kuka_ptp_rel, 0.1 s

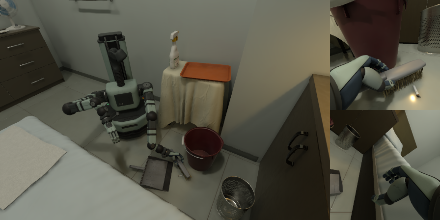R joints 111 33 98 105 70 25 -39, 571 -62 419, 34 11 -93, 89 28 36, 55, tips 13 5 104, 18 73 105, 3 73 105, -11 73 102. L joints 78 -1 19 40 65 16 89, 637 348 62, 67 26 -69, 19 -96 -18, 30, tips 12 -18 104, 16 -60 105, 3 -61 105, -11 -59 102. Torso joints 9. Camera 1292 123 1191, -75 15 -64, 23 97 -5

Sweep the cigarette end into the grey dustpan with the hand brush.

R: GRIP(55.4)
L: PTP_REL {A1 -0.30, A2 -0.52, A3 0.01, A4 -0.44, A5 0.21, A6 0.13, A7 0.14}
L: GRIP(14.5)
